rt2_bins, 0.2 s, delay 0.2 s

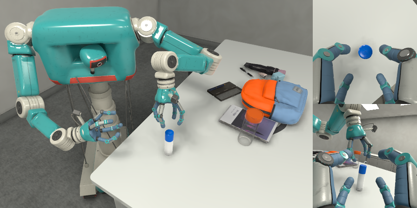R 461 114 161, 7 94 34, 84 13 -54, 65, tips 0 -39 123, 39 0 123, 0 39 123, -39 0 123. L 467 309 160, 35 4 -93, 74 -62 26, 69, tips 0 41 123, 41 0 123, 0 -41 123, -41 0 123. Camera 1018 191 678, -78 10 -62, 13 99 0

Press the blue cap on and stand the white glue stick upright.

0 128 128 128 128 128 128 125 128 128 128 128 128 128 128 128 128 128 128 128 116 127 135 129 114 128 113 128 128 128 128 128 128 128 128 128 128 128 128
